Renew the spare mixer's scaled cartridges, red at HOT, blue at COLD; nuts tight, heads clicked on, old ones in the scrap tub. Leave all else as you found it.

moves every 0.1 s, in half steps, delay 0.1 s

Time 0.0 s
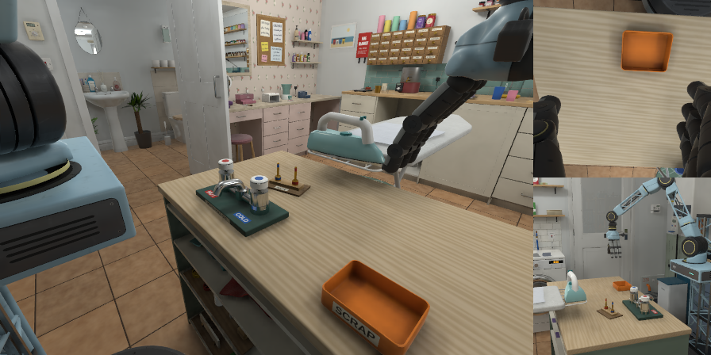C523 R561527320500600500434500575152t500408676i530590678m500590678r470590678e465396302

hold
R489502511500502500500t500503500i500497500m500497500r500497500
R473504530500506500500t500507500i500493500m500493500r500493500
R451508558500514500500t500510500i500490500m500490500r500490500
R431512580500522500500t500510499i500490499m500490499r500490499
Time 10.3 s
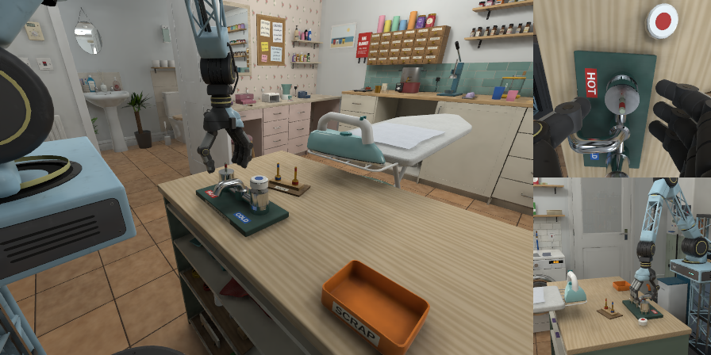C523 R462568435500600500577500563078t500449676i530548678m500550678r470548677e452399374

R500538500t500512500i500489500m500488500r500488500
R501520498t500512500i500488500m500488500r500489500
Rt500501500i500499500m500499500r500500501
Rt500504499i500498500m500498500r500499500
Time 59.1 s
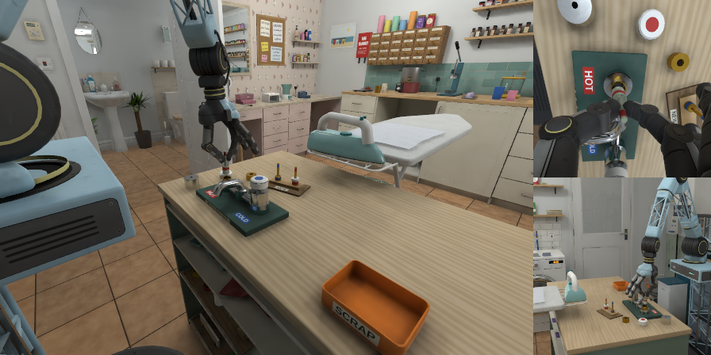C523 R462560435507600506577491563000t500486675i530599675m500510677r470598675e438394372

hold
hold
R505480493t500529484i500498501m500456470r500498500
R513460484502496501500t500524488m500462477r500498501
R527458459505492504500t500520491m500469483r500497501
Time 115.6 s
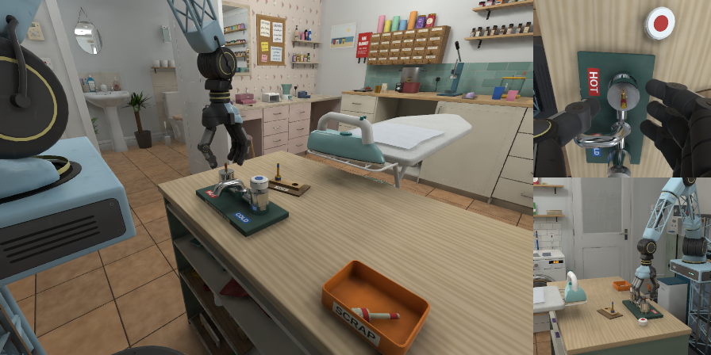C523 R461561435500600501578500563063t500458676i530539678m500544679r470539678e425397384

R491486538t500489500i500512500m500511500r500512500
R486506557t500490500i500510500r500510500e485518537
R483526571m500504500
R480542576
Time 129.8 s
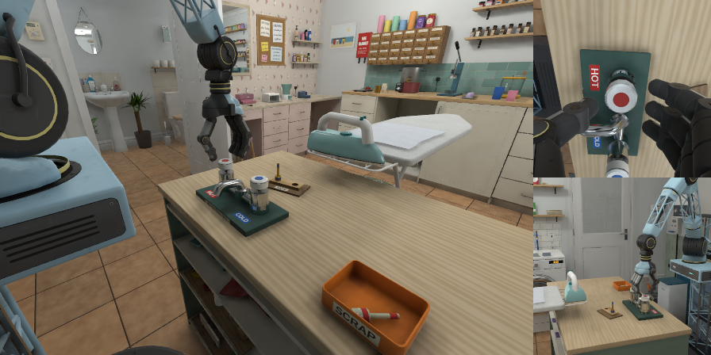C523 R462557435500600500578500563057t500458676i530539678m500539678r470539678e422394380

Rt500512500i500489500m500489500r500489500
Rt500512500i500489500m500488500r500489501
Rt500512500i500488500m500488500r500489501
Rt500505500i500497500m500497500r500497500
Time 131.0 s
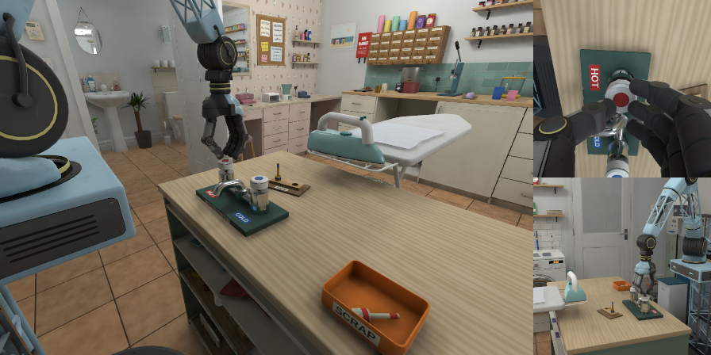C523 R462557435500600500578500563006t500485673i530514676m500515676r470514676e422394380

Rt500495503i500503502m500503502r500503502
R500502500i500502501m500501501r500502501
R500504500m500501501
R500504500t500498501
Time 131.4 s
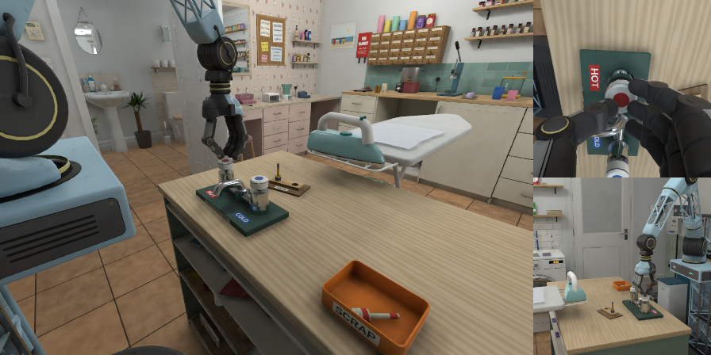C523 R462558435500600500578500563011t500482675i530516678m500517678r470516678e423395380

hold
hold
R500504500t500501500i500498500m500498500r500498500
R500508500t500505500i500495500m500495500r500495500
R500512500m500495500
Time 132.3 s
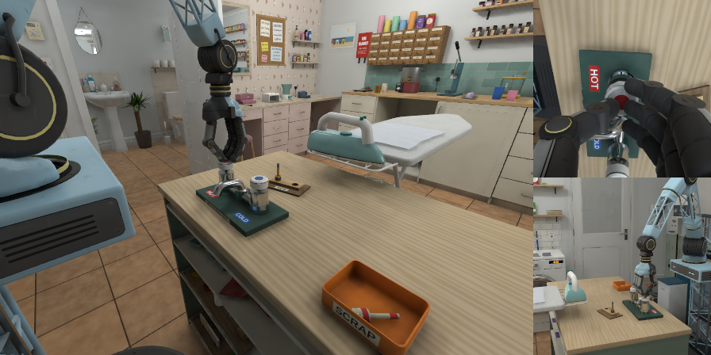C523 R462559435500600500578500563004t500484676i530510678m500511678r470510678e423395382

R502534501t500506500
R502536501
R502538501
Rt500502500m500499500
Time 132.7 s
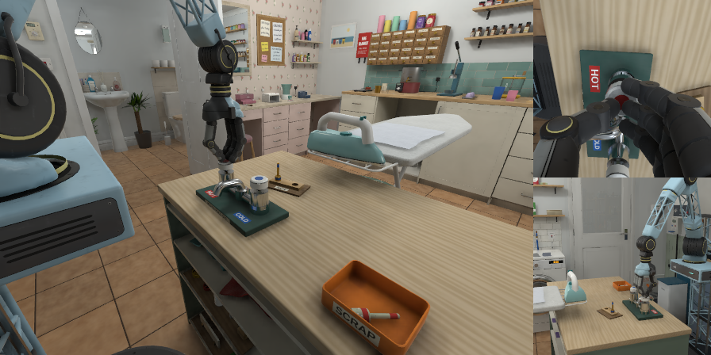C523 R462559435499600500578501563001t500485676i530507678m500510678r470507678e424396382

Rt500512495i500494498m500493498r500494498
Rt500521489i500489495m500488495r500489495
Rt500528485i500486493m500484493r500486493
Rm500487495
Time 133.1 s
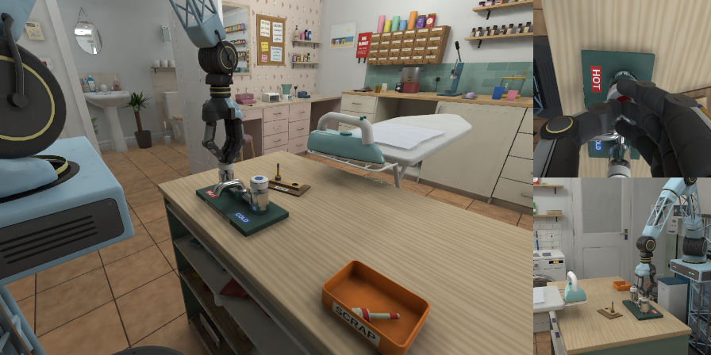C523 R462560435499600499578501563000t500489673i530500675m500507676r470500675e424396382

Rt500523489i500495498r500495498
Ri500499500r500499500
R505522504
R506512502
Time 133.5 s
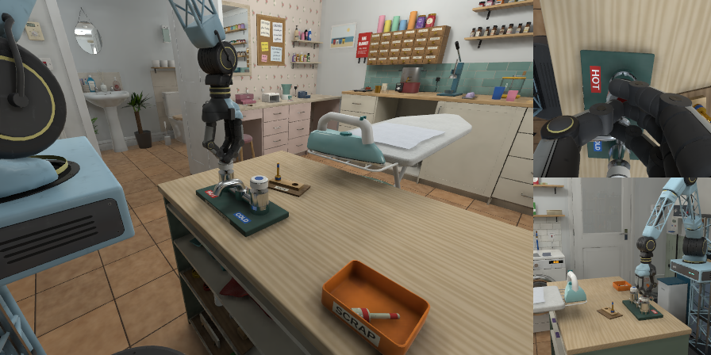C523 R462560435499600500578501563000t500491673i530493672m500508676r470493672e424396382

R506502502
R506494502
R502488501
R500488500t500520489m500483494
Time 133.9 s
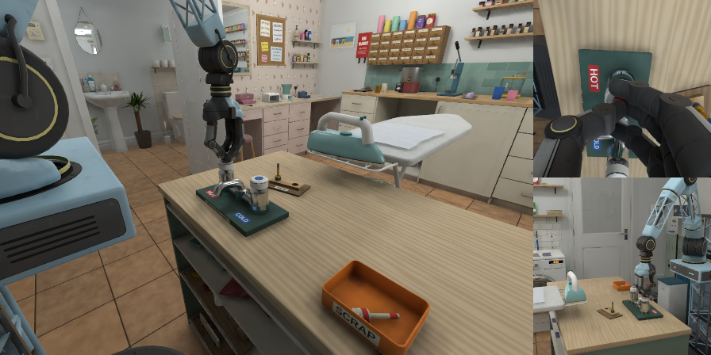C523 R462559435500600500578500563000t500494673i530493672m500510678r470493672e423396381

R500492500t500520488m500482493
Rt500520488
Rt500520488
hold
Rt500517490i500502501m500484494r500501501
Rt500505495i500512503m500495497r500512503
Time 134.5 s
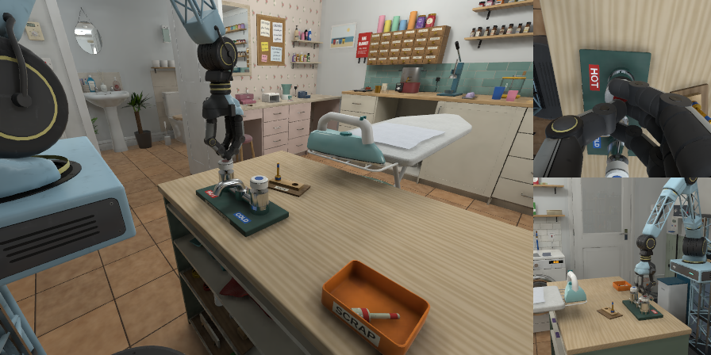C523 R462558435500600500578500563000t500494673i530493672m500511678r470493672e423395380

Rt500481501i500523505m500515500r500523505
Rt500470502i500539505m500520500r500537505
Rt500466503i500530503m500526501
Rt500477502i500524502m500519501r500524502
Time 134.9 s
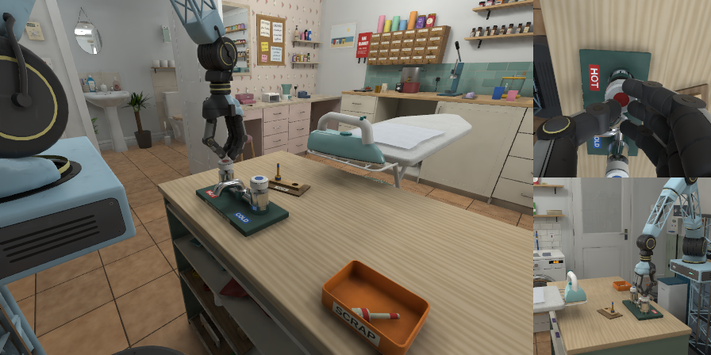C523 R462558435500600500578500563026t500475674i530522677m500525678r470521677e423395380

Ri500512500m500510500r500513500
Ri500506500r500507500
hold
hold
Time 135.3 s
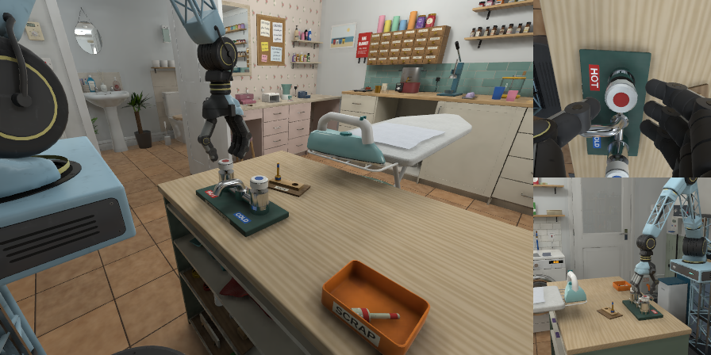C523 R462558435500600500578500563056t500459676i530538678m500539678r470538678e423395380

Rt500501500
hold
Rm500499500
hold
hold
R500502500
R500504500
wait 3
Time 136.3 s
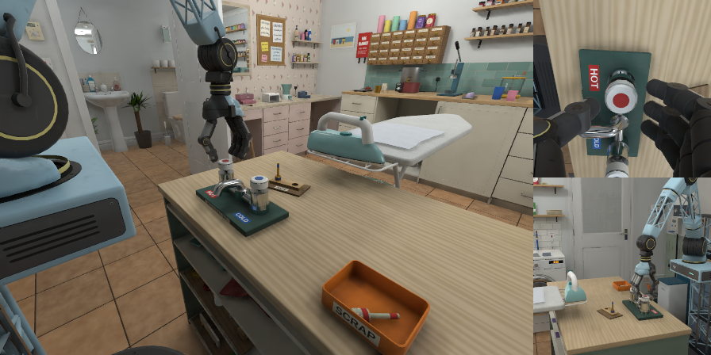C523 R462558435500600500578500563055t500460676i530538678m500538678r470538678e423395381

R496508499
R495518496
R497526497e501512520
R500528500e504514523
R500526500e506512522
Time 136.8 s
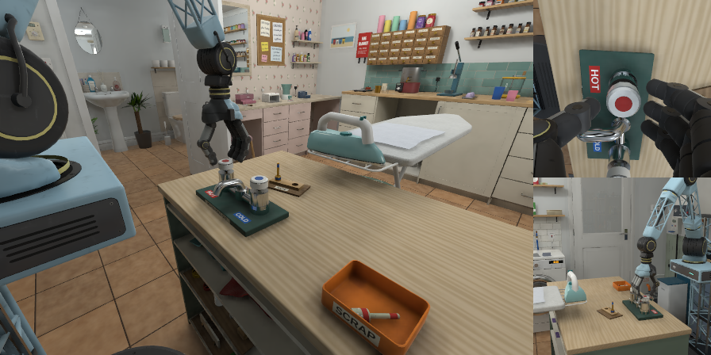C523 R462561434500600500578500563055t500460676i530538678m500538678r470538678e423396383

R500518500e507508516
R500512500e505506509
Re503504503
hold
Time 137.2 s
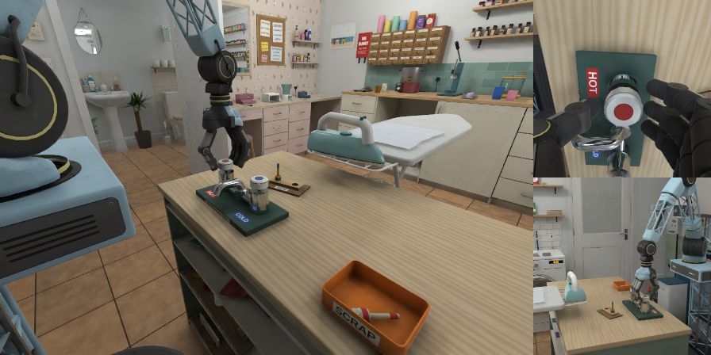C523 R462566435500600500578500563055t500460676i530538678m500538678r470538678e424398386

hold
hold
R500502500
Rt500501500i500498500m500498500r500498500
Rt500505500i500495500m500494500r500495500
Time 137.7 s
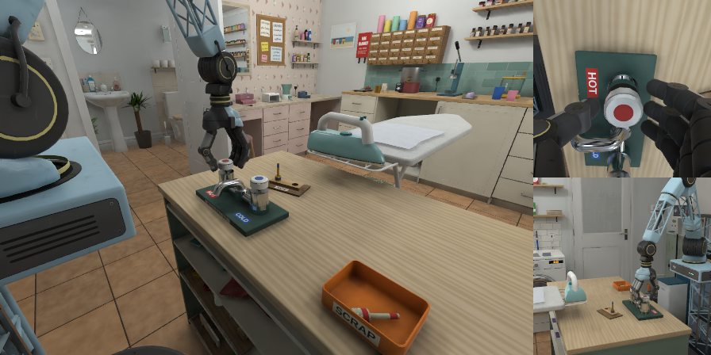C523 R462566435500600500578500563055t500460676i530538678m500538678r470538678e425398386

hold
Rt500505500i500495500m500494500r500495500
Rt500505500i500495500m500499500r500495500
Rt500505500i500495500r500495500
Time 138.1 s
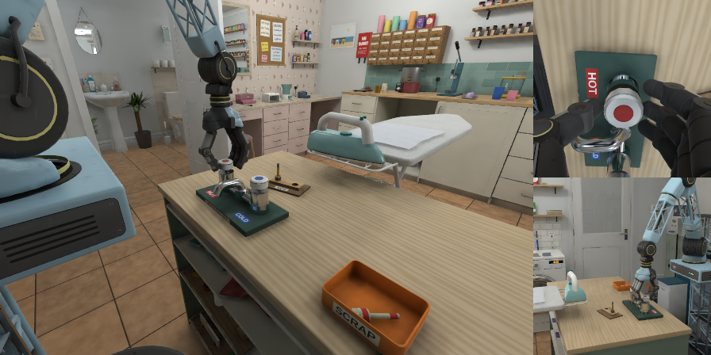C523 R462566435500600500578500563046t500464676i530533678m500534679r470533678e425398387

Rt500501500i500501500m500498499r500500499
Ri500501500m500497499r500501500
Rt500501500i500499500m500495499r500499500
Ri500498500
Rr500499500
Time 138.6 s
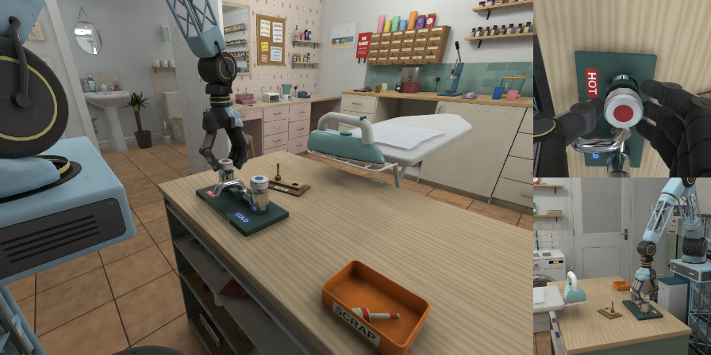C523 R462566435500600500578500563044t500466676i530530678m500534678r470530678e425398387

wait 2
R500494500
R500490500
R501488498
R501490498t500502499
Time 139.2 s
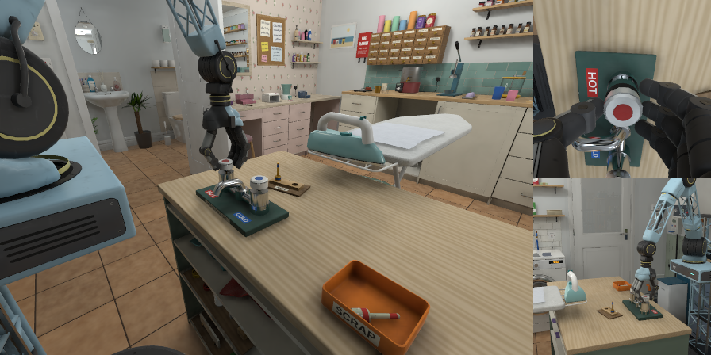C523 R462565435500600500578500563044t500466676i530529678m500534678r470529678e424398386

R500492500
hold
hold
hold
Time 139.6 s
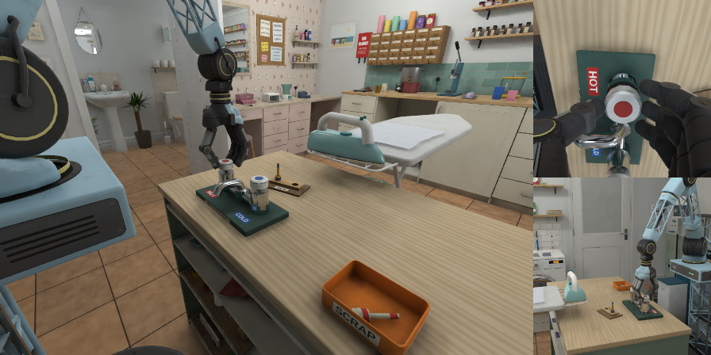C523 R462564435500600500578500563044t500466676i530529678m500534678r470529678e424397385

R500500500t500501500m500498500
R500502500t500501500m500501500
Rt500499500i500501500r500501500
R500498500m500501500
R500480500t500498500i500502500m500501500r500502500
R501462496t500498500i500502500m500502500r500502500
R509458488t500495500i500506500m500505500r500506500
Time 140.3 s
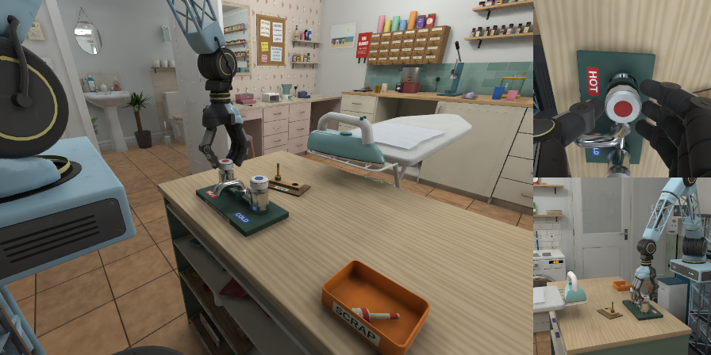C523 R462563435500600500578500563047t500465676i530530678m500535679r470530678e423397384

R519468475t500492500i500510500m500508500r500510500
R536478458t500489500i500512500m500510500r500512500
R550486438t500488500i500512500m500511500r500512500
R566492421t500488500i500512500m500511499r500512500
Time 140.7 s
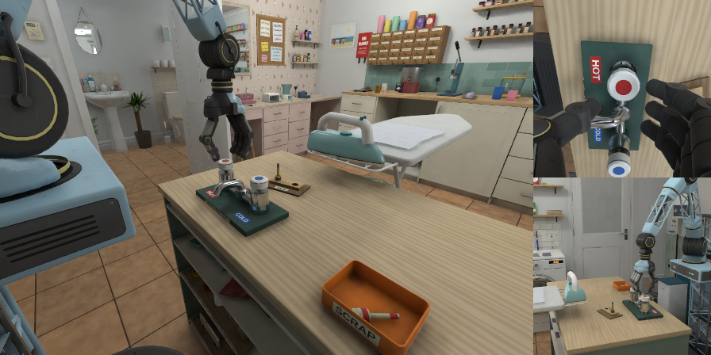C523 R467555428500600500578500563064t500456676i530541678m500544679r470541678e425392374

R576498408t500489500i500511500m500510499r500511500
R580498403m500505500
R576498408
R561498428
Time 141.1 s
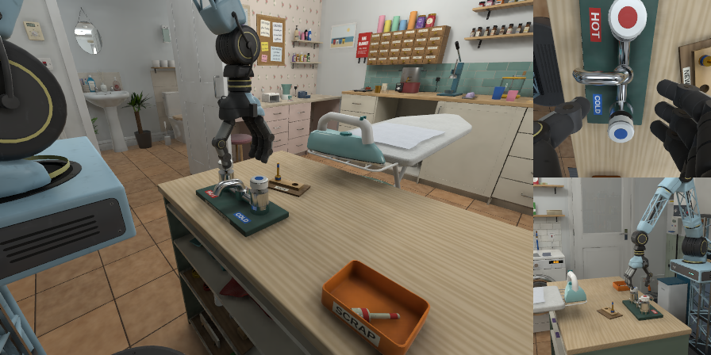C523 R481554411500600501578500563085t500446676i530553678m500554678r470553678e431390368

R542498450
R521500474
hold
hold
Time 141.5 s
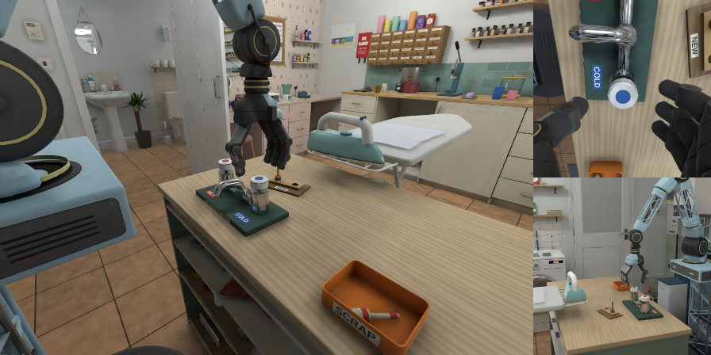C523 R490554399500600500578500563087t500444676i530554678m500554678r470554678e435390363

hold
hold
hold
R498516499t500504500i500497500m500497500r500496500e504506517
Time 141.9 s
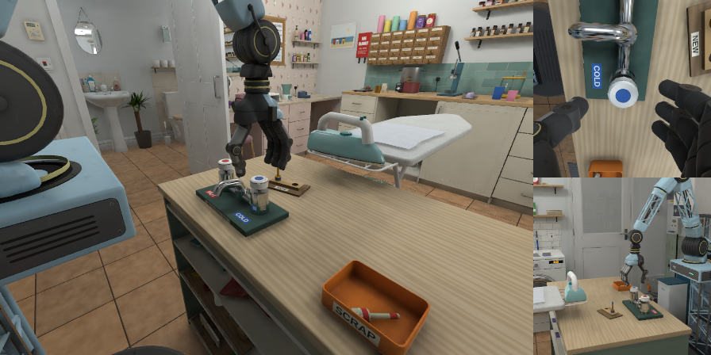C523 R490554400500600500578500563087t500444676i530554678m500554678r470554678e435390364

R496534499t500507500i500493500m500493500r500493500e512514529
R497544501t500510500i500490500m500490500r500490500
R498544499t500511500i500489500m500489500r500489500
R498536499t500512500i500488500m500489500r500489500
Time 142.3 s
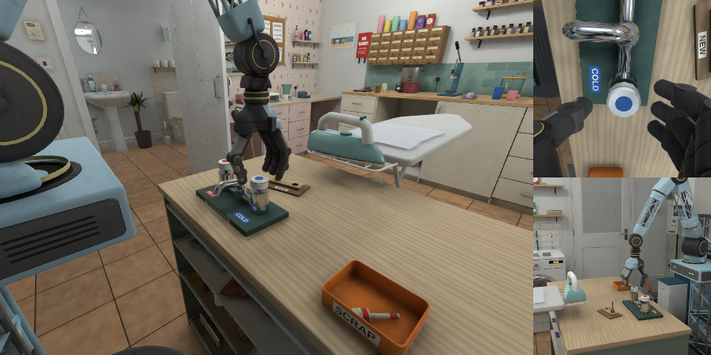C523 R489562400500600500578500563069t500453676i530545678m500545678r470544678e439393370

R501528498t500512500i500488500m500489500r500488500
R500516500t500512500i500488500m500489500r500488500
Rt500512500i500488500m500488500r500488500
Rt500504500i500499500m500499500r500499500
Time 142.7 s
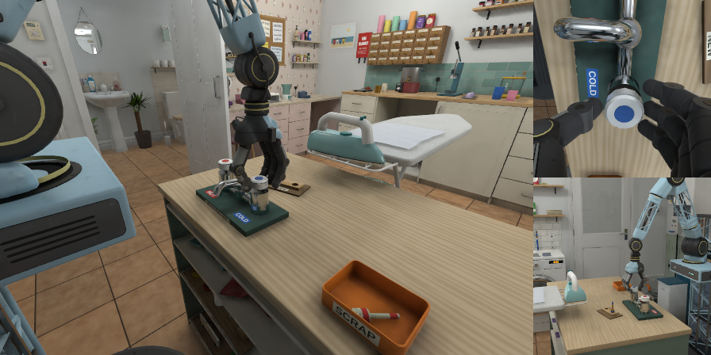C523 R490566400500600500578500563046t500466676i530530678m500536679r470530678e442395373

Rt500508497i500498499m500494498r500498499
Rt500522492i500492497m500485496r500492497
Rt500534484i500483494m500477493r500483494
Rt500533485m500476493
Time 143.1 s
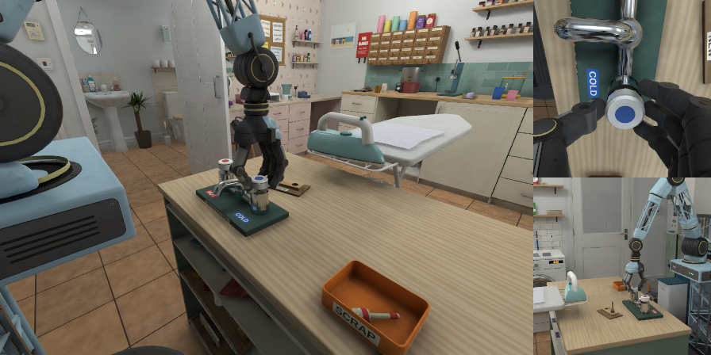C523 R489567399500600500578500563044t500469675i530525676m500537679r470525676e442395372

Rt500534485i500487497m500470492r500488497
Ri500492498m500467491
Rt500533485r500495499
hold
Rm500467491
R504496501
R504486501
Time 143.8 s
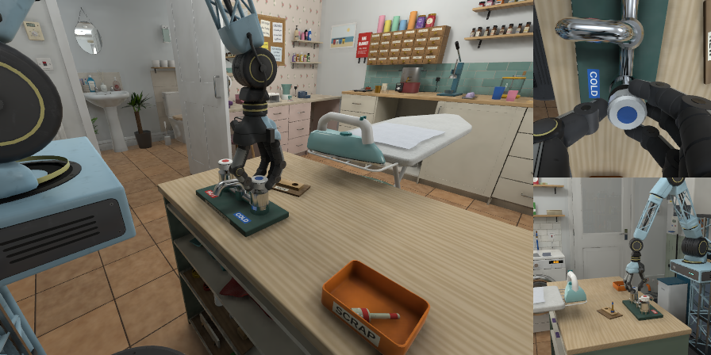C523 R489567399501600500578499563043t500472674i530516674m500538678r470514674e442395372

R503476503
R503468503
R504468501
R508460501t500531486m500465490r500495498
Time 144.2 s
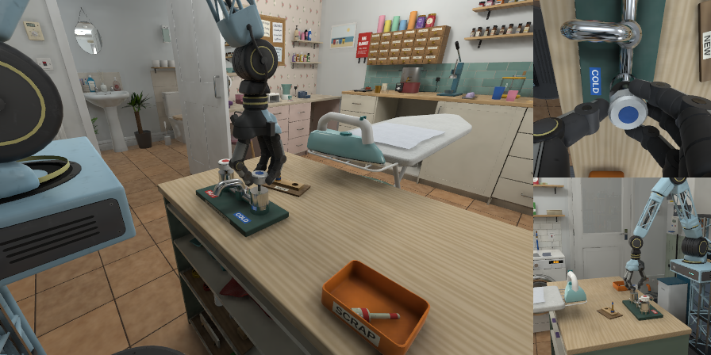C523 R489561399500600500578500563043t500473674i530517674m500539679r470515674e439393369

R516454498
R535470488
R555492481
R567518477t500530487i500492497
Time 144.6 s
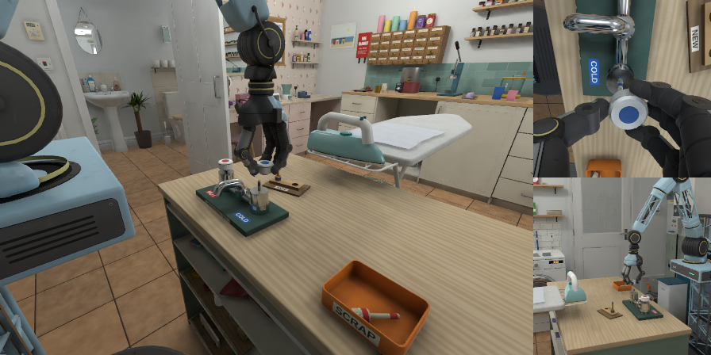C523 R496555397500600500578500563043t500473674i530517674m500539679r470515674e438391365

R568536475
R565554477
R563572478
R563588478
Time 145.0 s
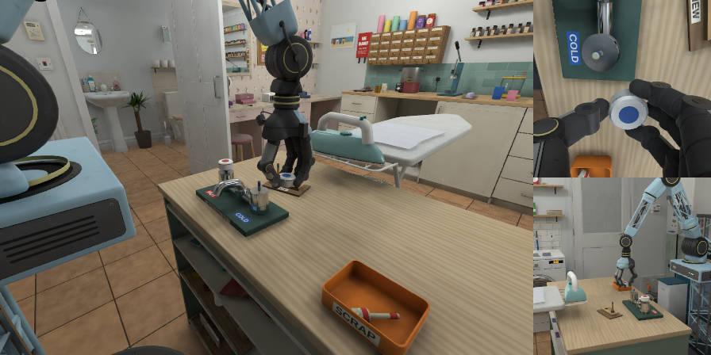C523 R508564393500600500578500563043t500473674i530517674m500539679r470515674e449396369

R558596480
R540586486
R521568491
R508544497t500529488
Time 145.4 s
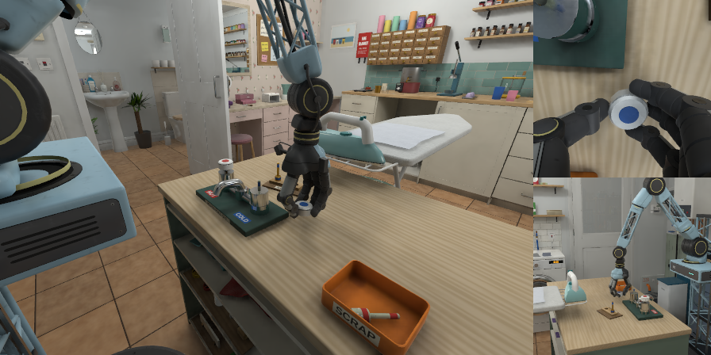C523 R519584389499600500578501563043t500473674i530517674m500539679r470515674e472411376

R501528498
R500514500
hold
hold
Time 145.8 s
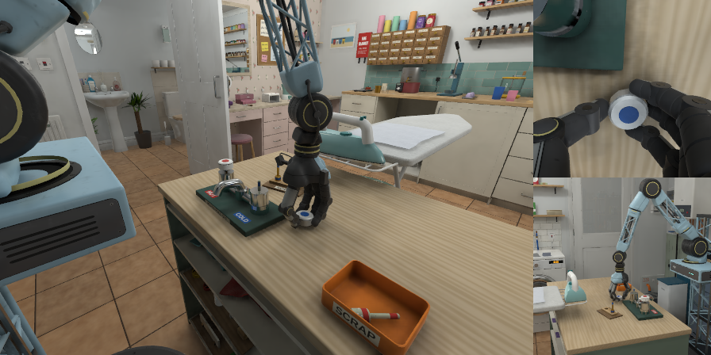C523 R519589389500600500578500563043t500473674i530517674m500539679r470515674e475413376

hold
R500502500t500522492i500494498m500473493r500496498
Rt500508498i500498500m500491499r500498500
R500502500t500499500i500501500m500500501r500501500
Rm500501500
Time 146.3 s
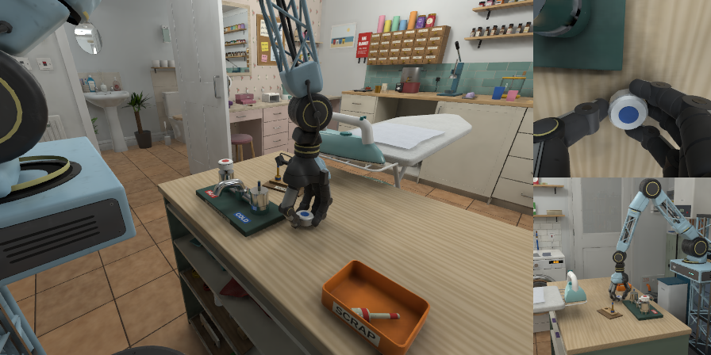C523 R519588389500600500578500563044t500472674i530517675m500539679r470515674e475413376

Ri500501500r500501500
R498500499t500500499i500502500m500501499r500502500
R498482499t500498500i500504501m500503500r500504501e484488502
R500462500t500492500i500513501m500506499r500513502e468476498
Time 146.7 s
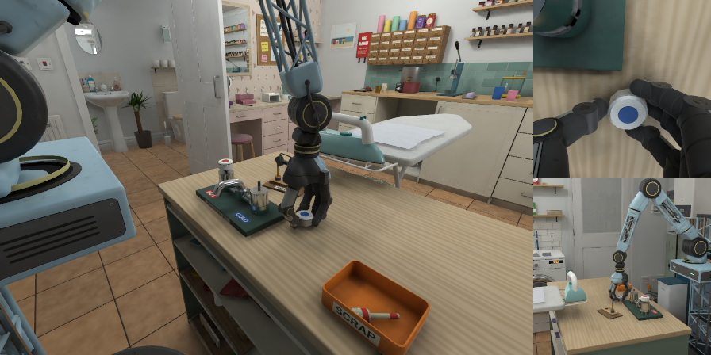C523 R519589389500600500578500563048t500470674i530518675m500542679r470516674e475413376

R497446503t500488501i500523502m500509499r500525503e456468491
R490442503t500486502i500529502m500511499r500531503e451464487
R475436509t500486502i500519502m500510500r500521502e439458486
R460430514t500487501i500512501m500509500r500512501e427454484
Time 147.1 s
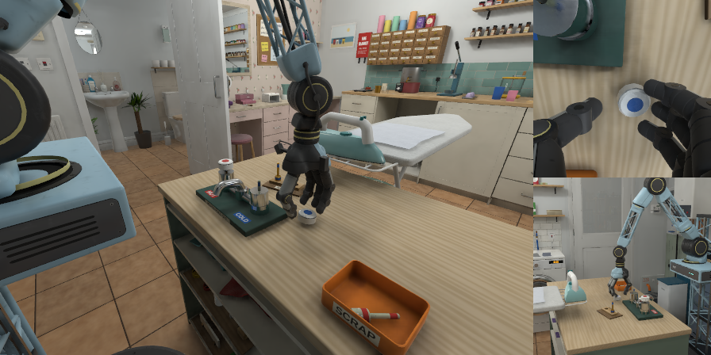C523 R518579389500600500578500563067t500460675i530540677m500551678r470539677e467407374

R447426520t500487500i500508500m500509500r500508500e418452480
R442430522t500490500i500506500m500506500r500506500e416456477
R444442523m500503500
R444458521m500499500
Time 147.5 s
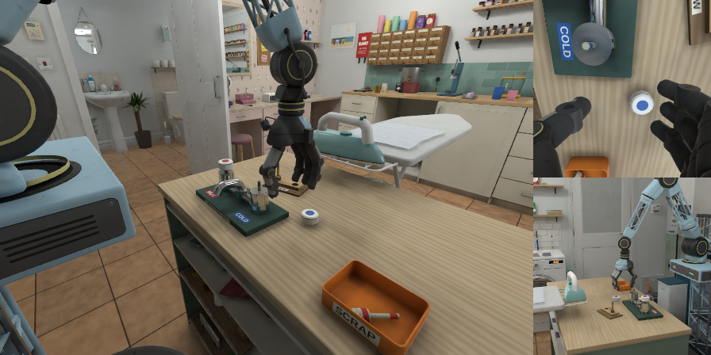C523 R507562394501600500578499563093t500445676i530554678m500562678r470554678e446395369

R444476521m500498500
R442490522m500497500
R446500522m500497500
R457504517m500497500
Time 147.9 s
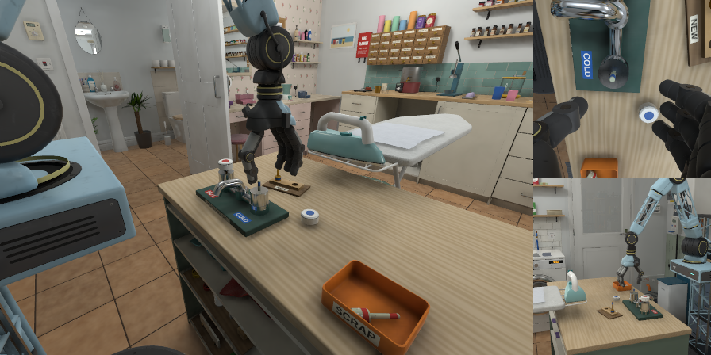C523 R496557398501600500578499563094t500443676i530554678m500560678r470554678e439392367

R475504509m500497500
Rm500497500
Rm500497500
hold
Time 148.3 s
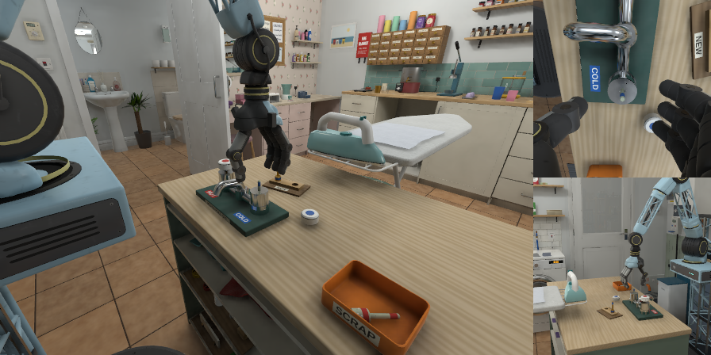C523 R490558400500600500578500563090t500443676i530554678m500557678r470554678e436392367

R500504500t500501500i500498500r500498500
R500524500t500504500i500495500m500496500r500495500
R500546500t500508500i500491500m500493500r500491500
R500562500t500511500i500489500m500490500r500489500
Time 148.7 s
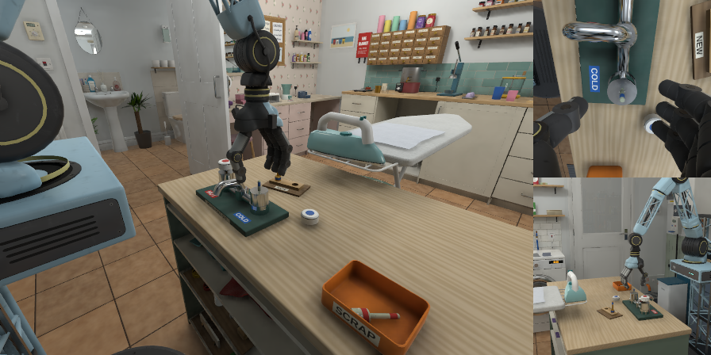C523 R490561400500600500578500563085t500445676i530551678m500553678r470551678e440394371

R500566500t500511500i500488500m500489500r500489500
R500556500t500511500i500488500m500488500r500489500
R500540500t500512500i500489500m500488500r500488500
R501518498t500511500i500495500m500489500r500495500
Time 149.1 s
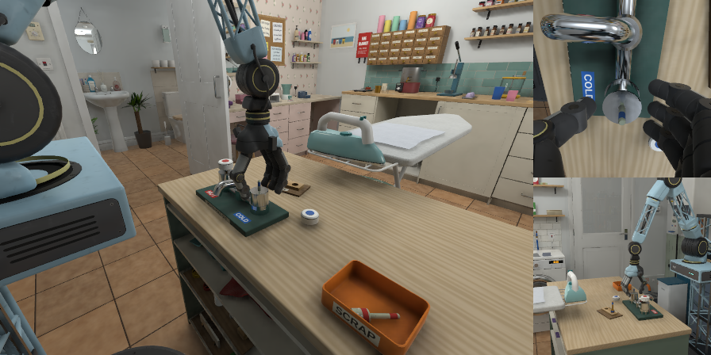C523 R490573400500600500578500563063t500456676i530539678m500542678r470540678e447399377

Rt500505500i500495500m500495500r500495500
R500500500t500501499i500499500m500499500r500499500
Rt500505499i500498500m500497499r500498500
Rt500509497i500497499m500495498r500496499
